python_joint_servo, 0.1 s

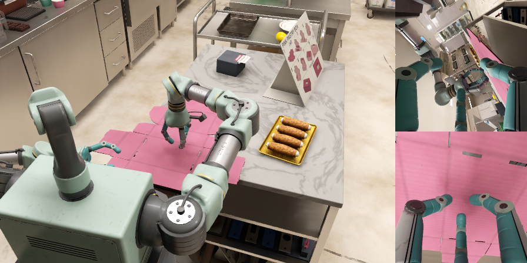R joints 97 17 -97 81 -116 105 56, 550 -58 38, 0 0 -100, -90 43 0, 34, tips 0 -25 147, 21 12 147, -22 13 146. L joints 44 71 -71 128 -22 30 67, 353 106 72, 13 -99 -7, -1 7 -100, 70, tips 0 43 147, 37 -21 147, -37 -22 147. Torso joints 246. Base. Camera -391 -350 867, 76 18 -62, 23 -97 0
right.servo_j([1.691, 0.293, -1.687, 1.415, -2.024, 1.826, 0.985])
right.gripper.move(0.034)
right.move_thumb(0.000, -0.025, 0.147)
right.move_index(0.021, 0.012, 0.147)
right.move_middle(-0.022, 0.013, 0.146)
left.servo_j([0.767, 1.234, -1.231, 2.239, -0.384, 0.520, 1.169])
left.gripper.move(0.070)
left.move_thumb(0.000, 0.043, 0.147)
left.move_index(0.037, -0.021, 0.147)
left.move_middle(-0.037, -0.022, 0.147)
torso.move(0.246)
base.move(0.000, 0.000, 0.000)

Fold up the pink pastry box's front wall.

right.servo_j([1.695, 0.297, -1.688, 1.414, -2.022, 1.828, 0.979])
right.gripper.move(0.035)
right.move_thumb(0.000, -0.026, 0.147)
right.move_index(0.022, 0.012, 0.147)
left.servo_j([0.778, 1.230, -1.236, 2.242, -0.387, 0.511, 1.183])
left.move_index(0.037, -0.022, 0.147)
left.move_middle(-0.037, -0.022, 0.146)
